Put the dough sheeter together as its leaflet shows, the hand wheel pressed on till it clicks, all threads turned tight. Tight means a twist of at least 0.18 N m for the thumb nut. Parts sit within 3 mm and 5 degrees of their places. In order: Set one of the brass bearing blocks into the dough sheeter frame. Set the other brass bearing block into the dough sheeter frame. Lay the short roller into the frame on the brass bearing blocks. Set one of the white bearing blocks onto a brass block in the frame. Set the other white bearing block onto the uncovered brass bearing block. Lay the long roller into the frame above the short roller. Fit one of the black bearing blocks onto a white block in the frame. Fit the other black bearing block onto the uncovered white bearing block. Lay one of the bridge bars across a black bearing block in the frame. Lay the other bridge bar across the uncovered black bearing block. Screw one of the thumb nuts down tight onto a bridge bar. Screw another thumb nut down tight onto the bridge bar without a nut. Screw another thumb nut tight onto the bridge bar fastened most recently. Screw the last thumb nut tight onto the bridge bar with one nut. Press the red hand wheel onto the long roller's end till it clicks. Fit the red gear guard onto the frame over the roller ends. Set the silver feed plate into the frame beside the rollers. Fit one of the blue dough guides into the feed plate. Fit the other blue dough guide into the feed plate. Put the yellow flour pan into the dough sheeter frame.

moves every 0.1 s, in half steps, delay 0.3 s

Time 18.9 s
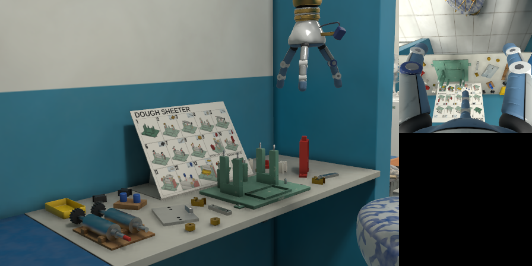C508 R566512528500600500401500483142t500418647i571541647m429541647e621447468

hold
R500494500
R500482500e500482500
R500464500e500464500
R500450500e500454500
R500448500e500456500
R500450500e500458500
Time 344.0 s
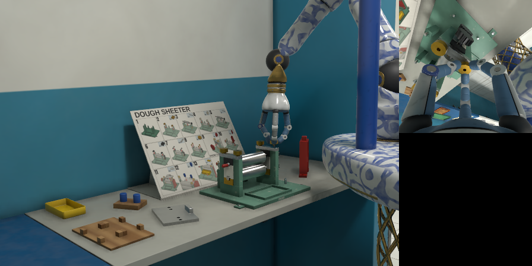C508 R559560608495599490577498436018t500482646i515508645m485508646e619439612

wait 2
R500496500t500522487i485486489m518482486
R500492500
Rt500524486
Rt500525486i485485489m519481486
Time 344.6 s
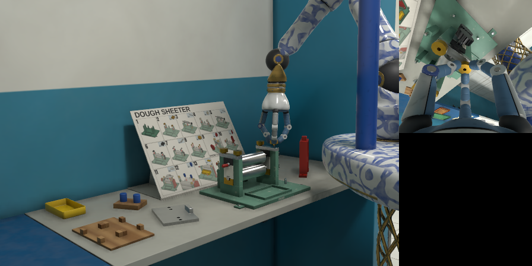C508 R559559608495599490577498436018t500482646i515508645m485508646e620439612

Ri484485489m520481485
hold
hold
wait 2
Rt500525485i485485489m519481485
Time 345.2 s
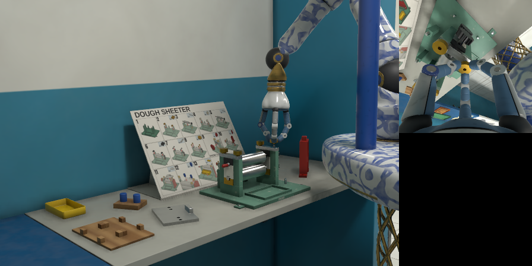C508 R559559608495599490577498436018t500482646i515508645m485508646e620439612

R500502500500500497500
R500506500
R499508501
R500510503
R501512501t500527483i483484487m521480483
R500498500t500531480i478481482m527477477
Rt500530481i476480481m529476475
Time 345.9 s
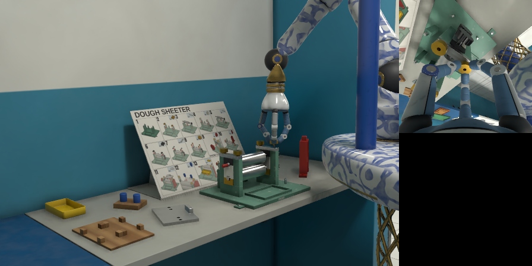C508 R559560608496599490577497436018t500482646i515508645m485508646e619439613

R500500500t500529482
hold
Ri477480481
hold
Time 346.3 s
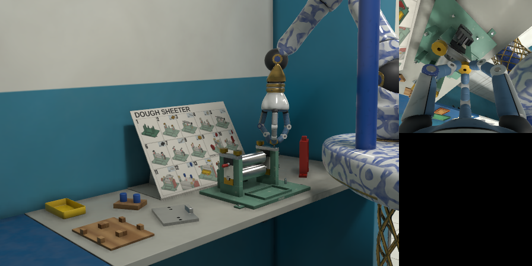C508 R559560608496599490577497436018t500483645i514508645m485508646e619439613

Rt500527484i481482486m524478480
R500494500t500523487i485484489m520480484
R500490500
Rt500526485
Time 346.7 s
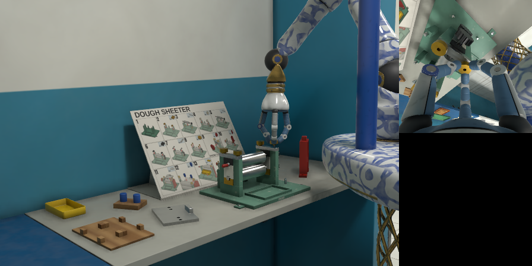C508 R559560608496599490577497436018t500482646i514508645m485508646e619439613

Rt500528483
hold
Rt500527484
hold
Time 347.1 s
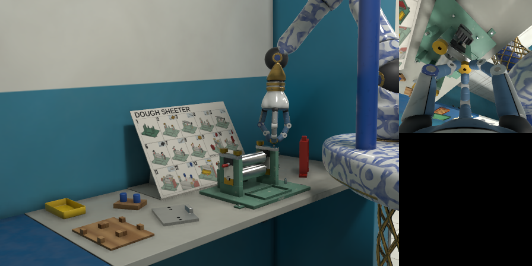C508 R559559608496599490577497436018t500482646i515507645m485508646e620439612

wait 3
R501500501499500499500i485485489m519479484
R501504501
R500508500497500500500
R500510500
R501510501
R501512501t500529482i482482487m523478481
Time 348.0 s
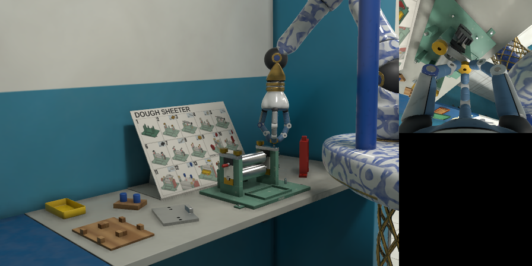C508 R559559608497599489577496436018t500482646i515507645m485507646e619440613

R500498500t500531480i479481484m527476477
Rt500529482
Rt500527484i470484476m532483475
hold
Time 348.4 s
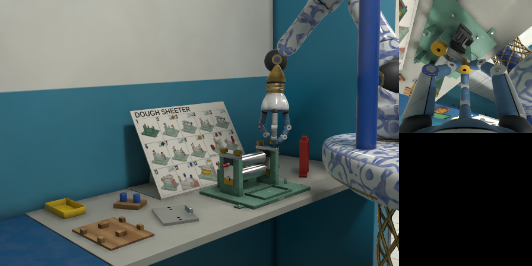C508 R559560608496599488577496436018t500482646i515507645m485507646e619440614

hold
hold
R500496500t500522488i477485483m525483481
R500492500t500522489i477485484m524483482
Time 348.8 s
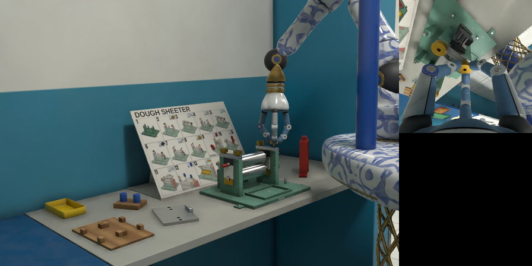C508 R559560608496599488577495436017t500483645i514509645m486509646e619440614

R501492501
hold
R500498500
Rt500522488i478486485m523484483
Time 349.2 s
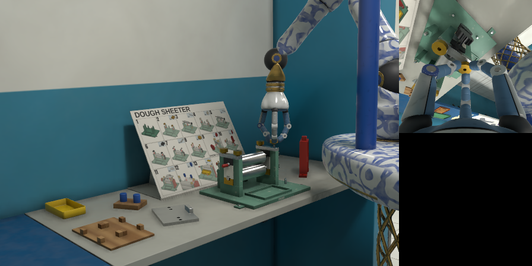C508 R559559608496599488577495436018t500482646i514508645m486509646e620439613

Rt500521489i479487486m522484484
Ri480487487
Rm522485485
hold
hold
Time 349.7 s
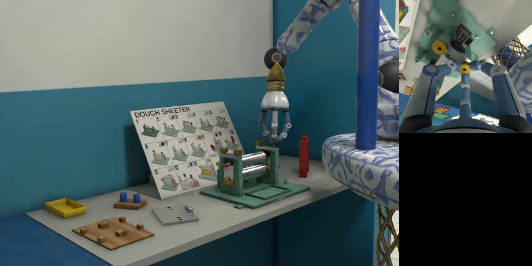C508 R559559608496599488577495436018t500482646i514508645m485508646e620439613

Rt500520489i481487487m521485485
hold
Rm520484486
R501500501
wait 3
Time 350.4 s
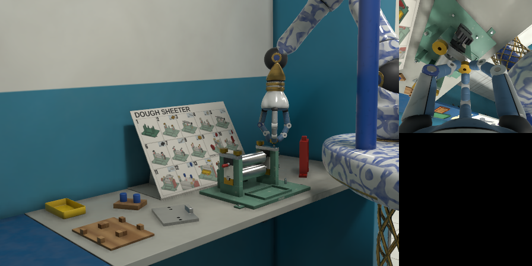C508 R559559608496599488577495436018t500482646i514508645m485508646e620439613

hold
R503502500500500506500
R503506500
R501508501
R500510500
R500512500
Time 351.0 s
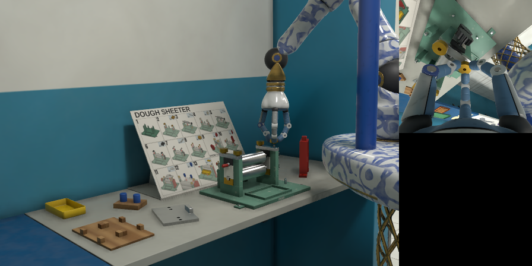C508 R560559608494599488577497436018t500482646i514508645m485508646e621439613

R500510500
hold
R500504500500498500500t500524487i478484484m524481481
R500500500500500500500t500527484i474482480m528479477
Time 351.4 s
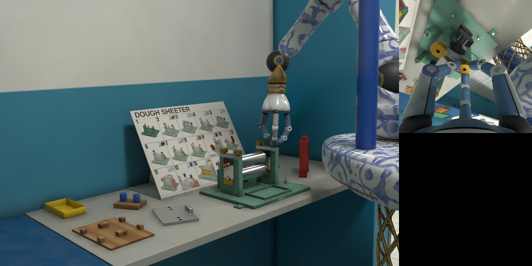C508 R560561608494599488577497436018t500482646i514508645m485508646e619440614

hold
hold
hold
hold
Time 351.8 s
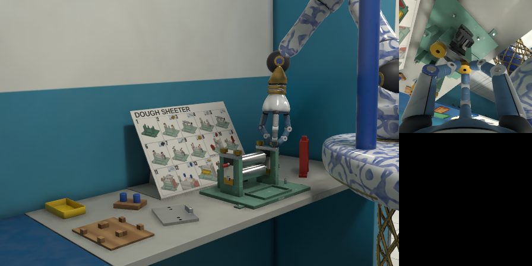C508 R560561608493599489577498436018t500482646i514508645m485508646e620440614

hold
R503500500500548500500i476482481m527479478
R501500499499596501500t500522488i481485486m521482484
R501500499499620501500i480484485m523481482
R500500500500622500500t500526485i476483482m526480479
R500500500499624499500t500529482i473481478m529478475
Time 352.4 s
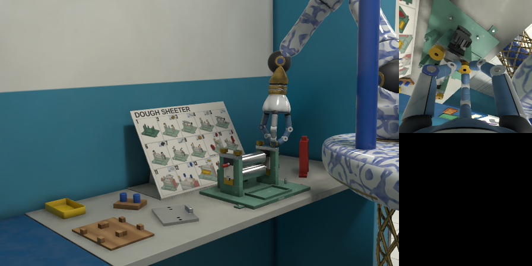C508 R560561608490599491553498415018t500482646i514508645m485508646e619438609

R500500500500624500500t500530481i472481477m531477473
R500500500500622500500
R499500501500622500500t500529482i472480477
R500500503499624501500
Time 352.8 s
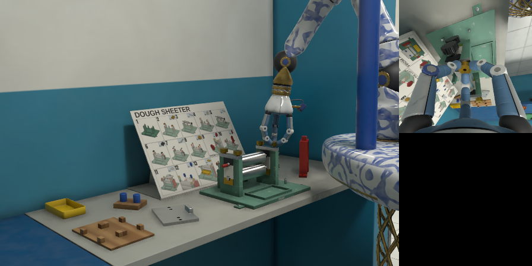C508 R559561608487599504459498409017t500483646i514508645m485509646e616434597

R500500503499624501500
R500500503500624500500
R500500503500622500500
R501502504500622500500
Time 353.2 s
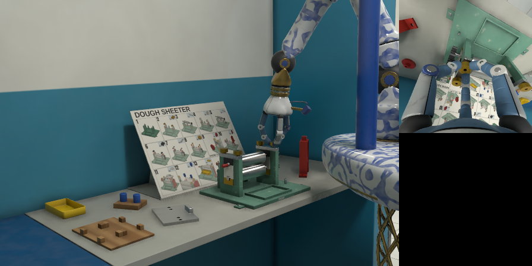C508 R559561608494599512404498474017t500483645i514509645m486509646e611434589

R501502504500622500500
R501502504500624500500m529476474
R501500504500624500500
R504502504500624500500
